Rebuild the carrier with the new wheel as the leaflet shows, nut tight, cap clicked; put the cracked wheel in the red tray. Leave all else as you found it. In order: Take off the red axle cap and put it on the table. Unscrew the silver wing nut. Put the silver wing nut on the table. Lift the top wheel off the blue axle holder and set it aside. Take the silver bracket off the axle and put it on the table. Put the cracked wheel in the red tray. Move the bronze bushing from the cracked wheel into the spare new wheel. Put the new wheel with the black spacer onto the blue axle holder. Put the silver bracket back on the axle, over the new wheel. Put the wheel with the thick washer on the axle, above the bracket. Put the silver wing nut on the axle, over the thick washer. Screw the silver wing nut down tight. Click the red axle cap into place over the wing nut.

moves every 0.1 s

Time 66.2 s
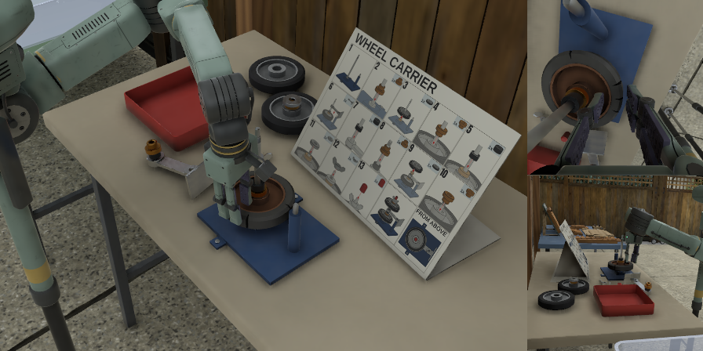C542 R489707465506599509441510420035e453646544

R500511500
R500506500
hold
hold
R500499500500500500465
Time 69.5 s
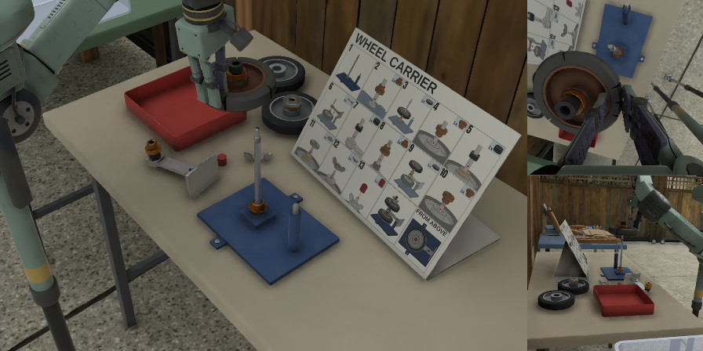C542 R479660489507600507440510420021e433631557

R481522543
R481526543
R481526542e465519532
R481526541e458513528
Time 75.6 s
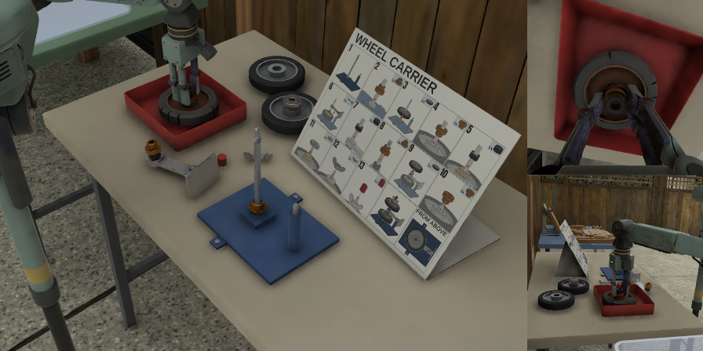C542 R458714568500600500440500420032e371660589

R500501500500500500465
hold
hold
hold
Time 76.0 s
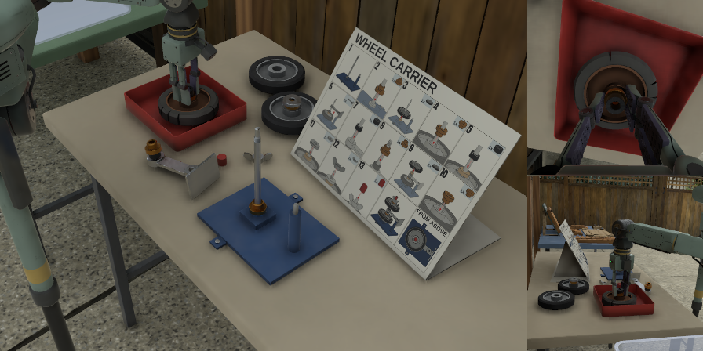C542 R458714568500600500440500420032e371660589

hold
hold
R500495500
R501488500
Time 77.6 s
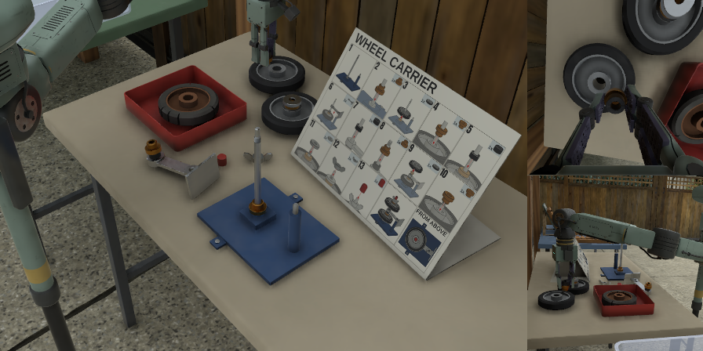C542 R505707598499600499440498420032e416659581

R525506517
R516507511
R508504506
hold
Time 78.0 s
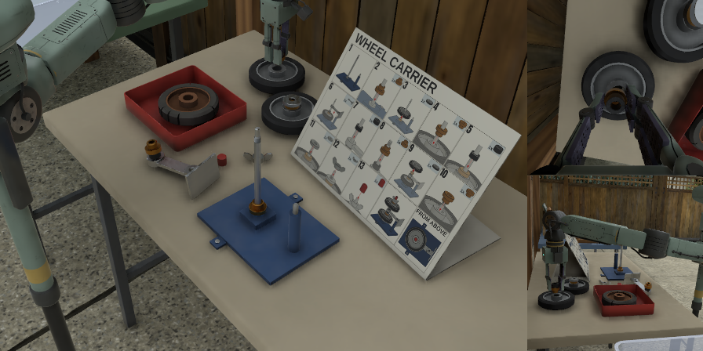C542 R511709602500600500440500420032e426661577

R500500500
hold
R500501500
R499504498
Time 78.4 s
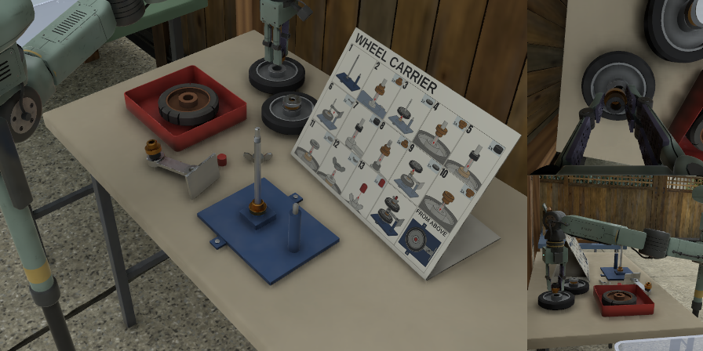C542 R511710602500600500440500420032e425661577

R498508496
R498510497
R499510499
R500510499
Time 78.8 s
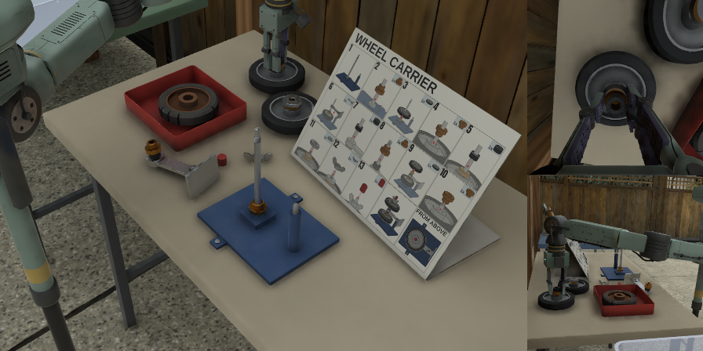C542 R510714601500600500440500420032e424662578

R500508500
R500504500
hold
hold
R500502500500500500516
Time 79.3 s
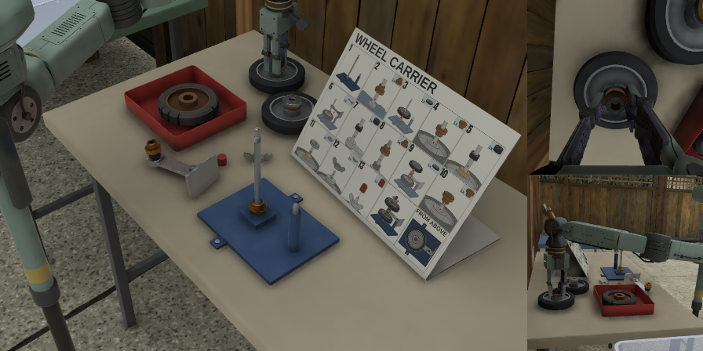C542 R510715601500600500440500420032e424663578

hold
hold
hold
hold
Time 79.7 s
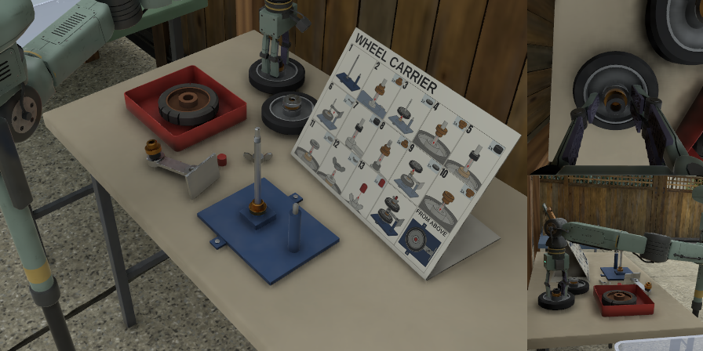C542 R510716601500600500440500420048e424664578

hold
R500496500
R500491500
R499482499
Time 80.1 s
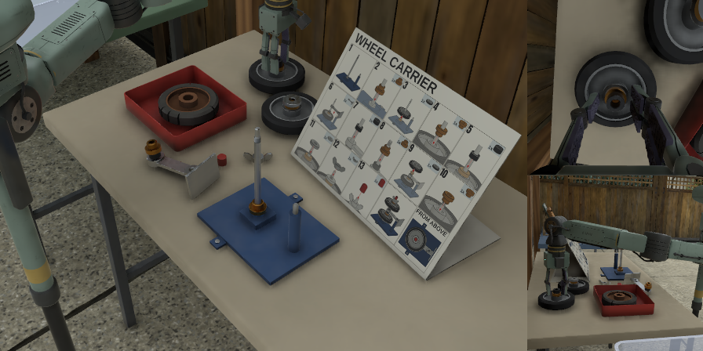C542 R510713601500600500440500420048e424663578

R498473498
R495474493501500499487
R489484485503500498500
R484494479505500497500
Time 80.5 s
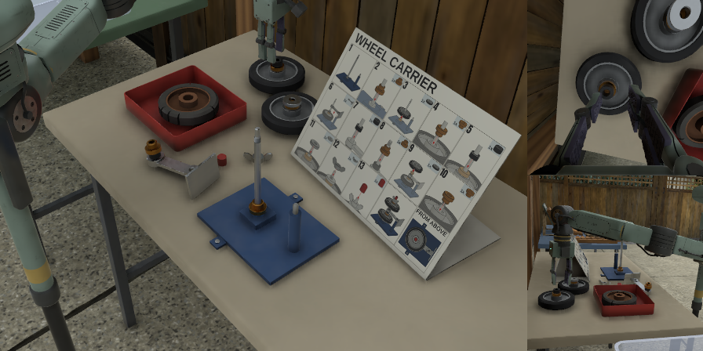C542 R507704596502600503440504420037e419657579

R481501476505500496500
R485506480503500497500
R491510488501500499500
R497510495500500500500
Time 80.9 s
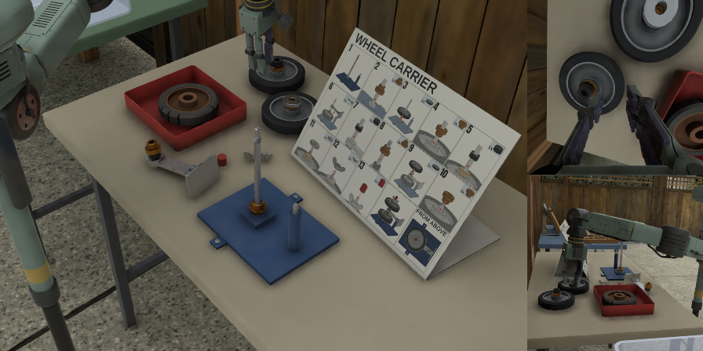C542 R501707589506599508441510420035e408656584

hold
hold
hold
hold
R500506500
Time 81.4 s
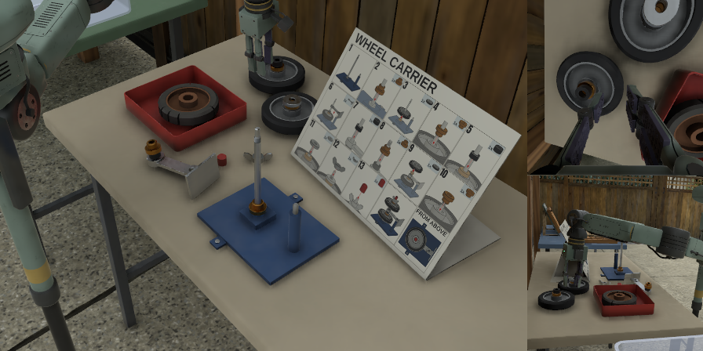C542 R501708589506599508441510420035e408657584

R500513499
R500520500
R499524500
R500521500
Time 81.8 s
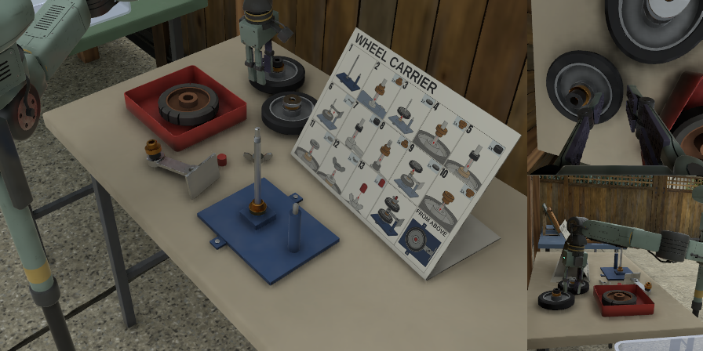C542 R501715589506599508441510420035e408660585

R500516499
R500508500
R500502500
hold
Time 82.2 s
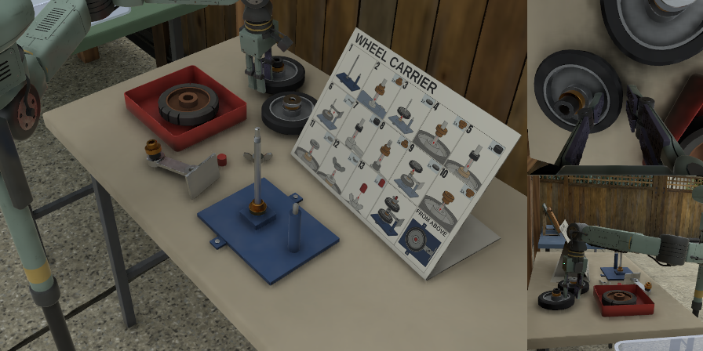C542 R501720589506599508441510420035e407662585

R500500500500500500465
hold
hold
hold
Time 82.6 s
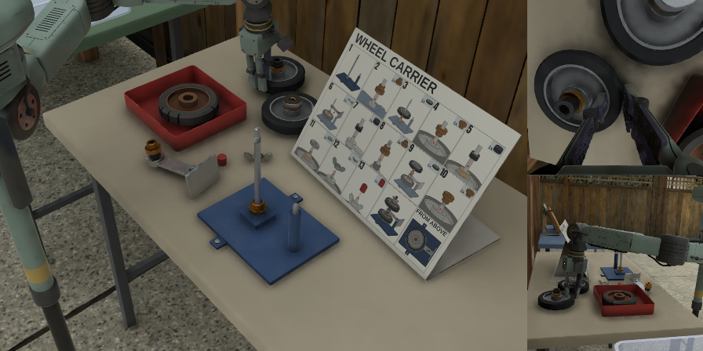C542 R501720589506599508441510420023e407662585

hold
hold
hold
hold
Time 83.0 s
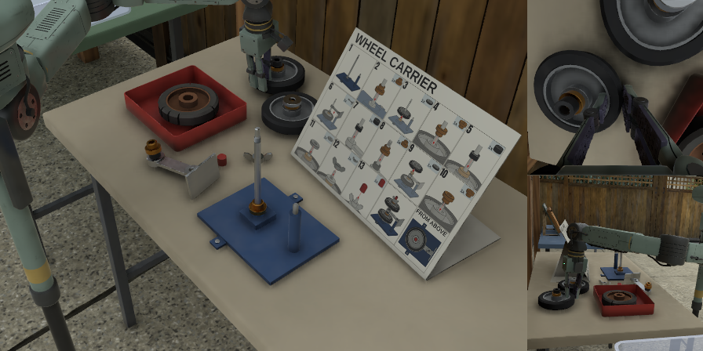C542 R501720589506600508440510420023e407662585

hold
hold
R500491500
R500482500
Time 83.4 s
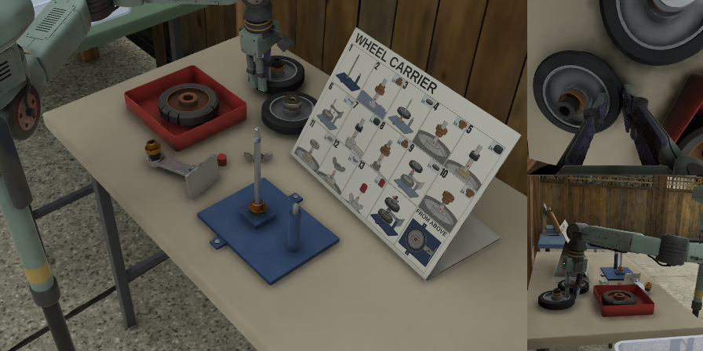C542 R501719589505600507440509420022e408662585

R500470496501501499500
R499463490
R498461479501501499500
R496464467501502499500
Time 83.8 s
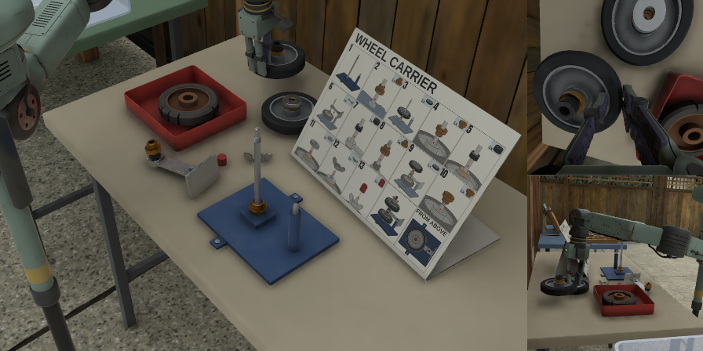C542 R501705584506600507440509421022e408655583

R495467460501503500500e499486496
R495467456501503500500e503485494
R495468455500503500500e504481492
R495467455
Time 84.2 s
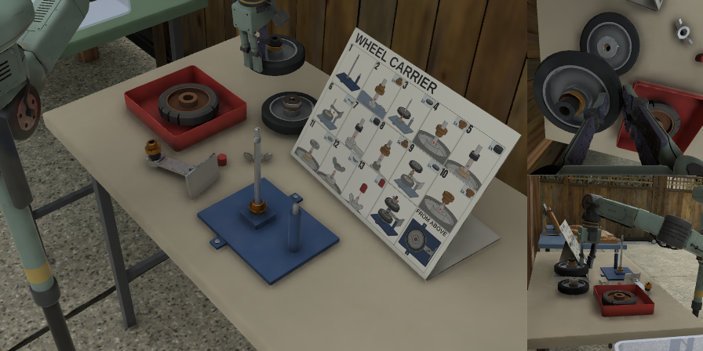C542 R498691565506600507436510424022e408648581

R495467456500502499500
R495468454501503499500
R495468455501503500500
R495468453500503500500
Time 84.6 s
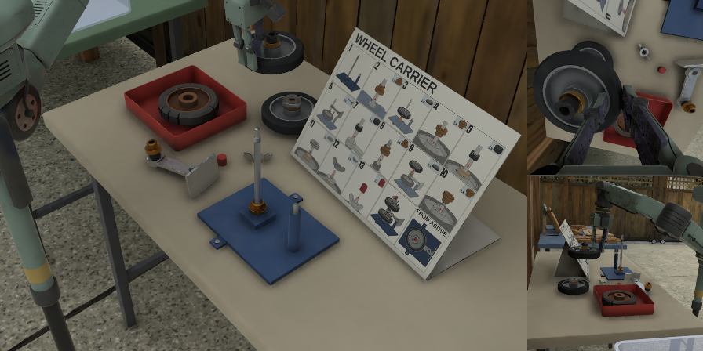C542 R496677545506600507433510426022e412639575

R495472452500503499500
R495476451500503499500
R494479449500503499500e520492485
R494482448501503499500e525499486
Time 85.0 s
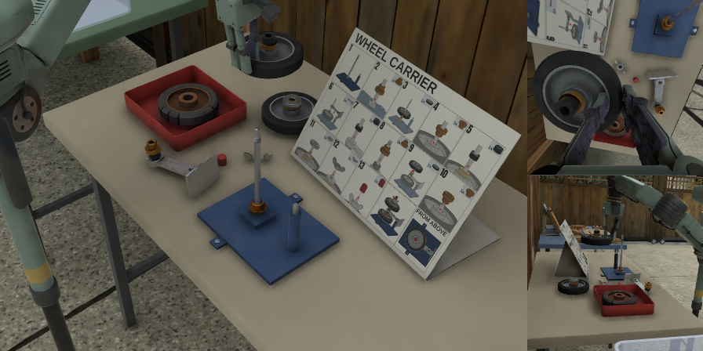C542 R493667524507600507430510429022e418633569

R494484448500504500500
R494484448500504500500
R494485447500503499500e524493476
R494487446500503499500e529499475
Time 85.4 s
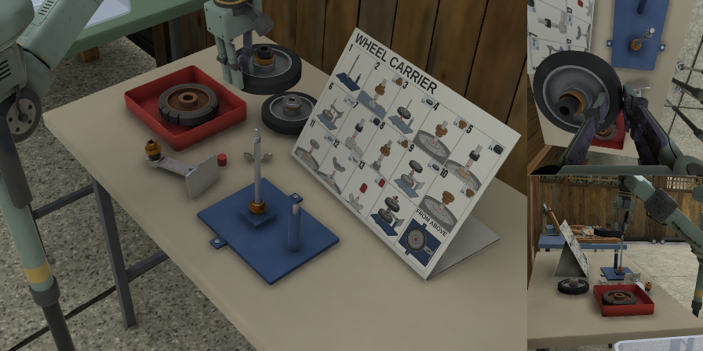C542 R490660501507600506427509432022e429630559

R494490446500503499500e526496472
R494494447500503499500
R494497452500503499500e522498472
R495499458500503499500e524505475
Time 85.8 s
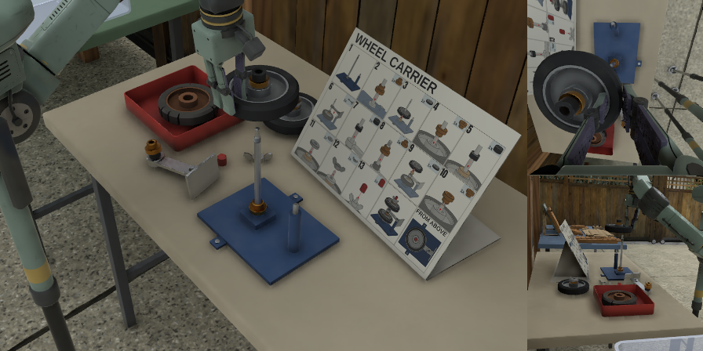C542 R487658478507600506424509436022e440628547

R497502468e518505481
R498505481501501499500e509501488
R499503492e502500496
Re500499499
